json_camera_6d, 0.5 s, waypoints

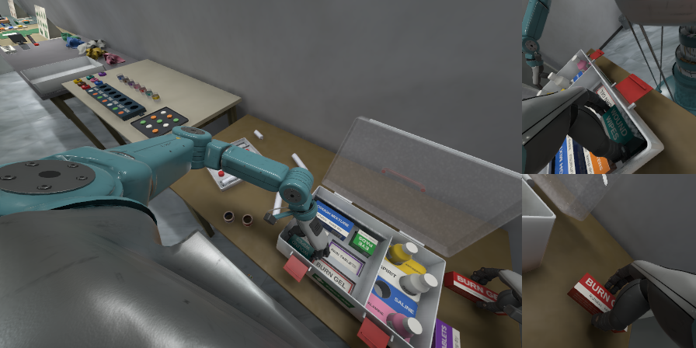R 588 313 465, 0 64 77, 55 -64 53, 52, tips 15 13 124, 22 80 126, 4 80 126. L 126 210 519, -12 57 81, -74 -60 31, 69, tips 15 -3 125, 21 -87 125, 4 -87 126. Base. Camera 592, 0 -64 -77
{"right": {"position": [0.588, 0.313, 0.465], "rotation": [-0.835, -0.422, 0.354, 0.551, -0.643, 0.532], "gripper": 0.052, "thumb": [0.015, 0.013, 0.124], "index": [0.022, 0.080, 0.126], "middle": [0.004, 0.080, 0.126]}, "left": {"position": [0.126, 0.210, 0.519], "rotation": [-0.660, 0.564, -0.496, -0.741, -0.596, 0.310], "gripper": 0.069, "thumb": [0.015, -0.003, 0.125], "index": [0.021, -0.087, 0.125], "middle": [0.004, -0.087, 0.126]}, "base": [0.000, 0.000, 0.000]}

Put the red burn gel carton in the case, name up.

{"right": {"position": [0.588, 0.313, 0.465], "rotation": [-0.841, -0.414, 0.348, 0.540, -0.647, 0.538], "gripper": 0.052, "thumb": [0.015, 0.013, 0.124], "index": [0.022, 0.080, 0.126], "middle": [0.004, 0.080, 0.126]}, "left": {"position": [0.125, 0.216, 0.526], "rotation": [-0.661, 0.562, -0.497, -0.741, -0.596, 0.310], "gripper": 0.055, "thumb": [0.015, -0.011, 0.125], "index": [0.021, -0.082, 0.126], "middle": [0.004, -0.084, 0.126]}, "base": [0.000, 0.000, 0.000]}
